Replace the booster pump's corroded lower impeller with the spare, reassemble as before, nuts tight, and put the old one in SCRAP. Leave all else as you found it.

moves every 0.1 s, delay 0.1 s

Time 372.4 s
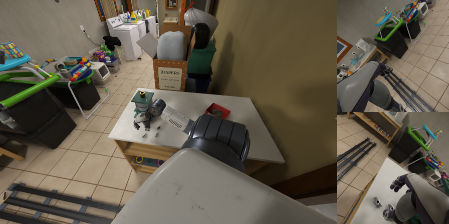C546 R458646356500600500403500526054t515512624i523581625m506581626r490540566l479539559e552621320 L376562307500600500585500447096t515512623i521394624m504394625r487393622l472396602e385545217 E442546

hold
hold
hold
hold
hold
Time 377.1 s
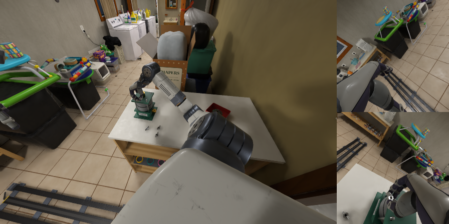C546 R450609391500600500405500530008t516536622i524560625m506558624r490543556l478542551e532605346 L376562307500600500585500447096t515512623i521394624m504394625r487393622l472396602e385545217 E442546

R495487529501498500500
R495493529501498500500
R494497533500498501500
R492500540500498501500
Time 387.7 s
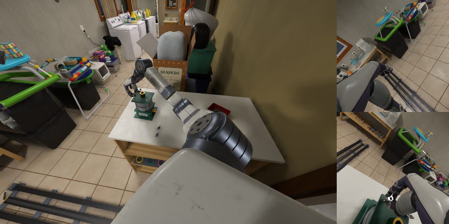C546 R439612401500600499403501523007t515534624i524557626m506556625r490543556l478541551e518599351 L376562307500600500585500447096t515512623i521394624m504394625r487393622l472396602e385545217 E442546

hold
R501500500501500500500
hold
R501502500
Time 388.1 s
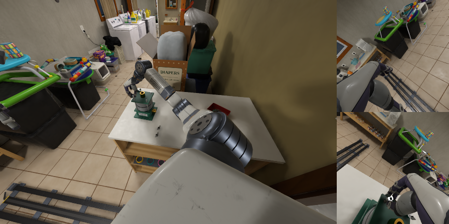C546 R439613402500600500403500523007t515534624i524557626m506556625r490543556l478541551e518599351 L376562307500600500585500447096t515512623i521394624m504394625r487393622l472396602e385545217 E442546

R501504500
R501506500
R500506500
R500506500t504518494l500501500
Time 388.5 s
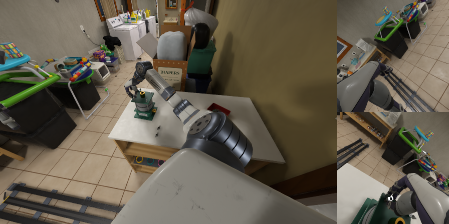C546 R439615402500600500403500523007t515534624i524557626m506556625r490543556l478541551e519600350 L376562307500600500585500447096t515512623i521394624m504394625r487393622l472396602e385545217 E442546

R500506500
R500506500
hold
hold
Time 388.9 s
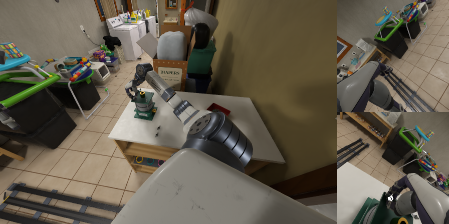C546 R439617402500600500403500523007t516534624i524557626m506556625r490543556l478542551e519601350 L376562307500600500585500447096t515512623i521394624m504394625r487393622l472396602e385545217 E442546

hold
R500500500t501513496i498492497m500495498
R500501500t500504499i500498499m500499499
Rt500499500i500501500m500501500
Rt500497500i500503500m500503500
Rt500495500i500506500m500506500
R500499500t500486499i501516499m500516499r500500503l500500503
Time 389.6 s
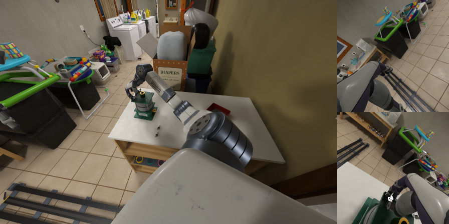C546 R439618402500600500403500523011t516532625i524559626m506558625r490543556l478542551e519601350 L376562307500600500585500447096t515512623i521394624m504394625r487393622l472396602e385545217 E442546

R500489500t500490500i499513499m500513500r500499504l501498505
R501479500t500495500i499507499m500507500r500498507l501497506
R505475497r500499504l500499503
R510477492i500499500r500500503l500500502
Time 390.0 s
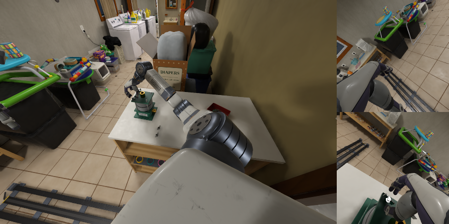C546 R439613402500600500403500523036t515521624i524573625m506572625r490542561l478540556e519600351 L376562307500600500585500447096t515512623i521394624m504394625r487393622l472396602e385545217 E442546

R519486485500501500500r500500502l500500502e515505497
R528495479500502500500l501499502
R535504474499503500500r500500502
R540510471499503500500r500499501
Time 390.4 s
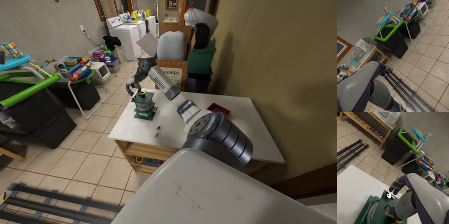C546 R447607396500600501403500525035t515522625i524572625m506572625r490541564l478539559e526601350 L376562307500600500585500447096t515512623i521394624m504394625r487393622l472396602e385545217 E442546

R540515470500502500500r500499501
R538518471500502500500e537520472
R535519473499502500500e531520470
R532520475499502499500e528518469
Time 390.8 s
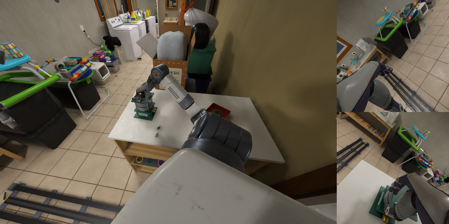C546 R463612383499600501404499529035t515522625i524572625m506572625r490540566l479539559e543609340 L376562307500600500585500447096t515512623i521394624m504394625r487393622l472396602e384545217 E442546

R525520481499502499500
R517521487
R513531490500501500500
R511541492
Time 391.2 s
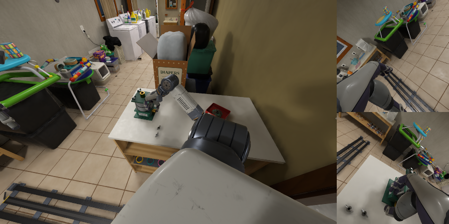C546 R474621375500600500405500531035t515522625i524572625m506572625r490540566l479539559e553616328 L376562307500600500585500447096t515512623i521394624m504394625r487393622l472396602e384545218 E442546

R511547492
R510549493
R508543494500501500500
R507535495
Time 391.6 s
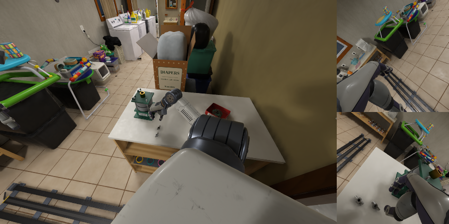C546 R479640371500600500405500532035t515522625i524572625m506572625r490540566l479539559e558621314 L376562307500600500585500447096t515512623i521394624m504394625r487393622l472396602e385545217 E442546

R504519497
hold
hold
R500500500
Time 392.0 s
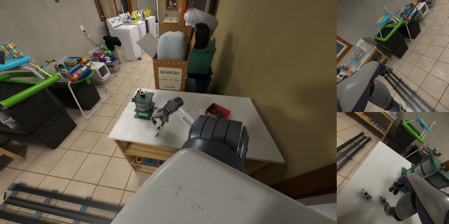C546 R481649370500600500406500533035t515522625i524572625m506572625r490540566l479539559e560623309 L376562307500600500585500447096t515512623i521394624m504394625r487393622l472396602e385545217 E442546

R500501500t500506500i500496500m500496500
R499510500
R498518500500501500500i500496500m500496500e495505493
R499521500t500503499i500499500m500499500e495506492
R499517501t500508498i499496499m500496499r500500498l500500499e497504494
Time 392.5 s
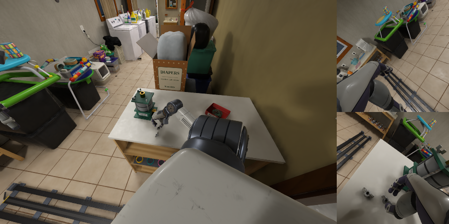C546 R481654370500600500406500533025t516527625i524568625m506568625r490540566l479539559e559624307 L376562307500600500585500447096t515512623i521394624m504394625r487393622l472396602e384545217 E442546

R500514500t500502499i500499500m500499500r499500500l500500501e498502496
R500511500t500506499i500497500m500497500r500500499l500500499
R501507500t499495501i500501501m500501501r500500501l500500501
hold
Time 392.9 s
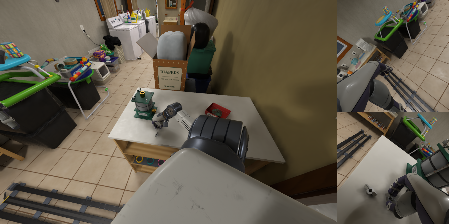C546 R481660370500600500406500533017t516533623i524565625m506565625r490540565l478539559e558625305 L376562307500600500585500447096t515512623i521394624m504394625r487393622l472396602e385545217 E442546

Rr500500501
R500501500
Rt500503501i500495500m500495500
hold
Rt500505500i500494500m500495500
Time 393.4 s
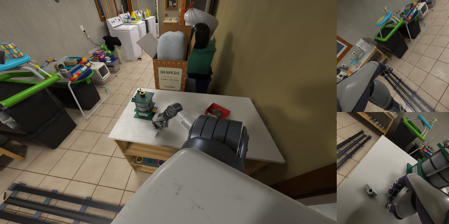C546 R481660370500600500406500534021t515529624i523565626m506565625r490540566l478539560e558625305 L376562307500600500585500447096t515512623i521394624m504394625r487393622l472396602e385545218 E442546

Rt500506500i500495500m500495500
Rt500507500i500495500m500495500
Ri500494500m500494500
Rt500502499i500499500m500494500
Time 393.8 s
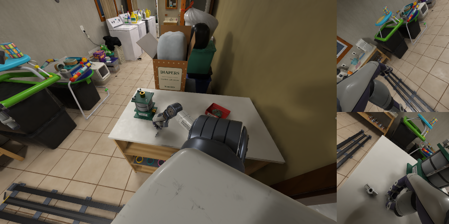C546 R481660370500600500406500534012t515532625i524558626m506558626r490540566l478539560e558625305 L376562307500600500585500447096t515512623i521394624m504394625r487393622l472396602e384545218 E442546

Rt501510497i499496498m500497498l501500499
Rt502518494i499494497m499496496r500500497l501500497
Rt502523492i498492497m499494496
Rr500500497l501500497
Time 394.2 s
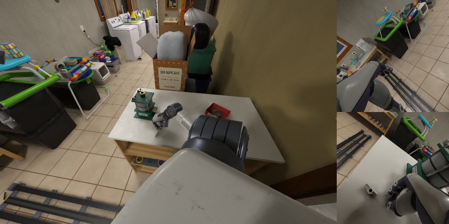C546 R481660370500600500406500533009t515533625i524557625m506556625r490540565l479539559e558625305 L376562307500600500585500447096t515512623i521394624m504394625r487393622l472396602e384545218 E442546

Rt502519494i498491497r500500497l501501497
Ri498490496m500492496
Rr500500497l500500498
Rr500501497l500500498
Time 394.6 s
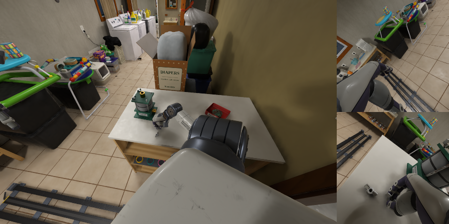C546 R481660370500600500406500533008t515534625i523557626m506557625r490540561l479540555e558625305 L376562307500600500585500447096t515512623i521394624m504394625r487393622l472396602e384545218 E442546

hold
hold
Rr500501498l500501499
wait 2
R500490500r499501499l500501499
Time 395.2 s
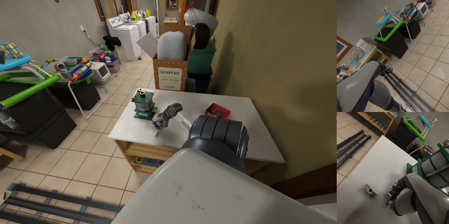C546 R481660370500600500406500534008t515534625i523557625m506557625r490542557l479541552e558625305 L376562307500600500585500447096t515512623i521394624m504394625r487393622l472396602e384545218 E442546

R500479500
R499469501
R499465500
R499461502
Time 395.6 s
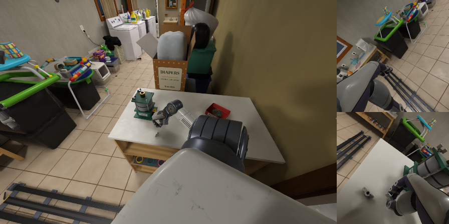C546 R481652370500600500406500534008t515534625i523557625m506557625r490542556l478542551e559624307 L376562307500600500585500447096t515512623i521394624m504394625r487393622l472396602e385545217 E442546

R498460505e496493521
R497454510e492490528
R496451513e491486534
R496453515e490483535
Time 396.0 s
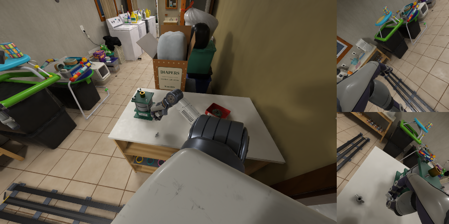C546 R480635372500600500406500534008t515534625i523557625m506557625r490542556l478542551e558620316 L376562307500600500585500447096t515512623i521394624m504394625r487393622l472396602e384545217 E442546

R495461516e490483532
R494471521e489484529
R492480526e488484527
R489482535e484481530
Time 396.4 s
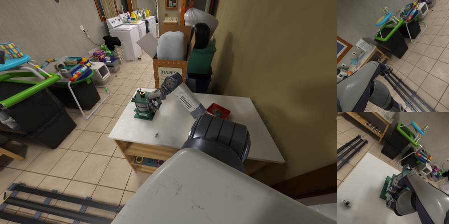C546 R478618380500600500406500533008t515534625i523557625m506557625r490542556l478542551e554613330 L376562307500600500585500447096t515512623i521394624m504394625r487393622l472396602e385545218 E442546

R487481543e481476533
R488484541e482477529
R489488536e484480523
R491494531e485484517
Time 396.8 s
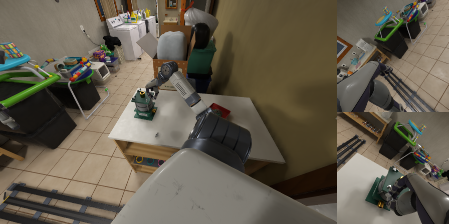C546 R473610396500600500406500533008t515534625i523557625m506557625r490542556l478542551e547604343 L376562307500600500585500447096t515512623i521394624m504394625r487393622l472396602e385545217 E442546

R491497531e484486515
R490500534e481486515
R489502536501499500500
R491509528
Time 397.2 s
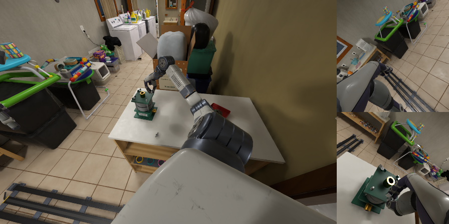C546 R469609410500600500406500533008t515534625i523557625m506557625r490542556l478542551e539598350 L376562307500600500585500447096t515512623i521394624m504394625r487393622l472396602e384545218 E442546

R494515517
R498512506
R500504501
hold
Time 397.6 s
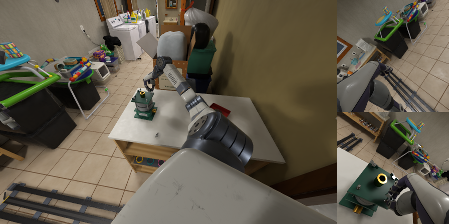C546 R466613418500600500405500532008t515534625i523557625m506557625r490542556l478542551e534595352 L376562307500600500585500447096t515512623i521394624m504394625r487393622l472396602e385545217 E442546

hold
hold
R499502500
R499504500
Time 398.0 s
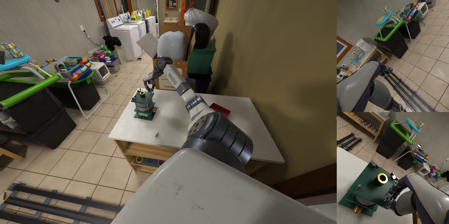C546 R466613418500600500405500532008t515534625i523557625m506557625r490542556l478542551e534596352 L376562307500600500585500447096t515512623i521394624m504394625r487393622l472396602e385545217 E442546

R500506500
R500506501
R500506501
R500506500
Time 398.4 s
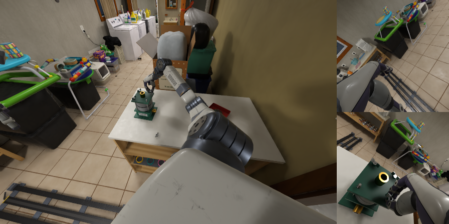C546 R466616418500600501405500532008t515534625i523557625m506556625r490542556l478542551e534597352 L376562307500600500585500447096t515512623i521394624m504394625r487393622l472396602e385545217 E442546

R500505500
hold
hold
hold
R500501500t500511497i499495498m500496498
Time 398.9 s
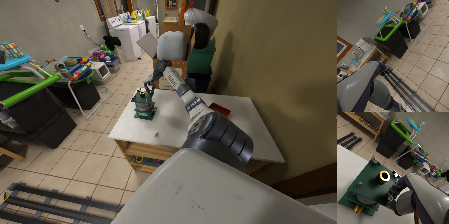C546 R466617418500600501405500532008t515534625i523557625m506556625r490542556l478542551e534597351 L376562307500600500585500447096t515512623i521394624m504394625r487393622l472396602e384545217 E442546

Rt500501500i500499500m500499500
Rt500498500i500502500m500502500
Rt500497500i500504500m500504500
R500501500t500492499i500509500m500510500r500499502l500499501
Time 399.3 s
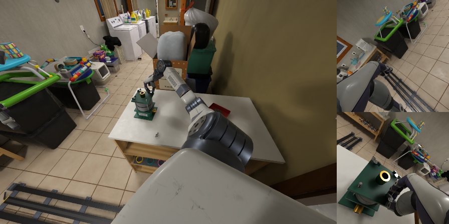C546 R466618418500600501405500532012t515532625i524559626m506558625r490542556l478542551e534597351 L376562307500600500585500447096t515512623i521394624m504394625r487393622l472396602e385545217 E442546

R500499500t500488499i500514500m500515500
R500489500t500492499i500510500m500511500r500499506l501498505
R500478499m500505500r500499504l501499504
R501472497
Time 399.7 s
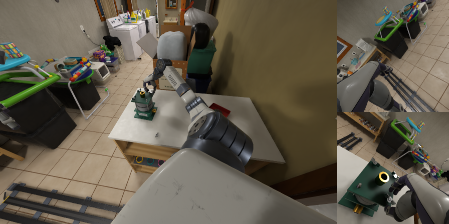C546 R466615418500600500405500532035t515521624i524572626m506572625r490541561l478540555e534597352 L376562307500600500585500447096t515512623i521394624m504394625r487393622l472396602e385545217 E442546

R501472492r500500502l500500502
R503481481
R506491469r500500502l500500502
R509501459499499500500r500500502
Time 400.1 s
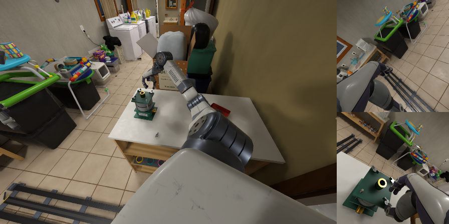C546 R467605412500600501405500532036t515521624i524572626m506572625r490541563l478539557e536594353 L376562307500600500585500447096t515512623i521394624m504394625r487393622l472396602e385545217 E442546

R510507453r500500502l501500502
R510512450499498500500r500500502
R509517450e518527472
R509522454e515527470
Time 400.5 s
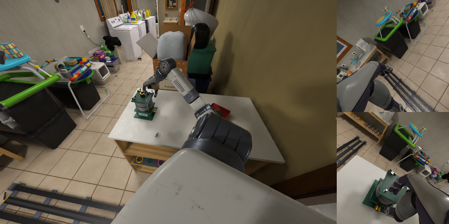C546 R471608392500600501405500531036t515521624i524572626m506572625r490541566l479539559e546602345 L376562307500600500585500447096t515512623i521394624m504394625r487393622l472396602e384545217 E442546

R508527458500499500500e515525467
R508533462e516523465
R507538465499499500500e515522463
R507542467499499499500e514520461
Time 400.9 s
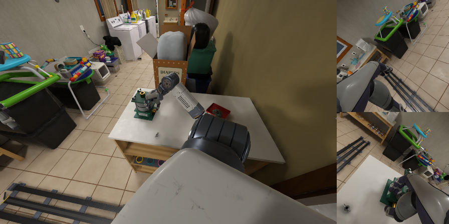C546 R475621375500600501405499530036t515521624i524572626m506572625r490541566l479539559e553613330 L376562307500600500585500447096t515512623i521394624m504394625r487393622l472396602e385545217 E442546

R506543469
R505543471500499500500
R505542472
R505538475500499500500
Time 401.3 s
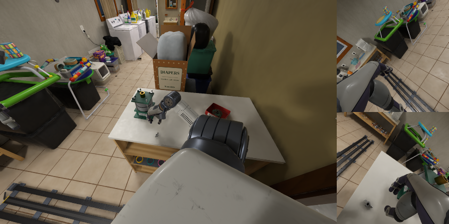C546 R477639362500600500404500529036t515521624i524572626m506572625r490541566l479539559e559621313 L376562307500600500585500447096t515512623i521394624m504394625r487393622l472396602e385545217 E442546

R504530480
R502517489
R501506497
hold
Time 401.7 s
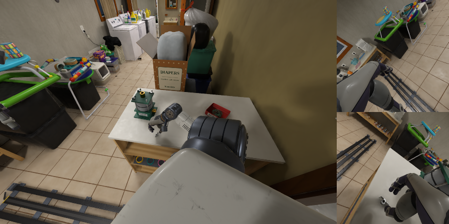C546 R478649355500600501404500528036t515521624i524572626m506572625r490541566l479539559e563624302 L376562307500600500585500447096t515512623i521394624m504394625r487393622l472396602e384545218 E442546

hold
R499510500t500504500i500494500m500495500
R499519500
R499520500t500504500m500496500
